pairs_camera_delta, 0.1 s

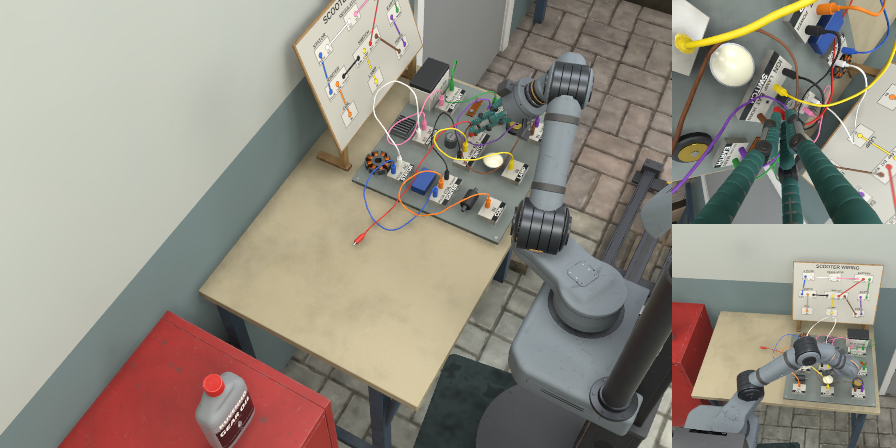R 364 -252 2070, -56 29 78, -63 47 -62, 9. Base. Camera 1653, -6 -57 -82

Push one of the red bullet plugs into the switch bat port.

grip=-1 | base forward=+0 left=+0 turn_left=+0.0
